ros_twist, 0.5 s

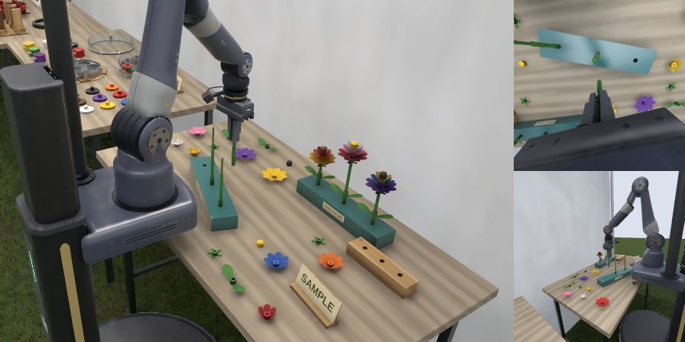R 382 96 193, 1 0 -100, -14 99 0, 7. Base. Camera -359 -1013 876, 52 69 -51, 82 -57 6

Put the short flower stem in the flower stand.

twist: {linear: {x: -0.049, y: 0.200, z: -0.013}, angular: {x: 0.00, y: 0.01, z: 0.12}}
gripper: {position: 0.005}
cmd_vel: {linear: {x: 0.000, y: 0.000}, angular: {z: 0.000}}
